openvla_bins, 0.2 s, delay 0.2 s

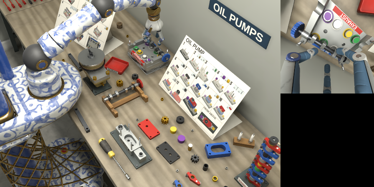R 80 -292 1748, 7 62 78, -62 -59 52, 56, tips 0 -36 146, 31 18 146, -31 18 147. Base. Camera 1236, 1 -67 -74

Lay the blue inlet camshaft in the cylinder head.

125 125 129 122 82 62 101 128 128 128 128 128 128 128 128 128 128 128 128
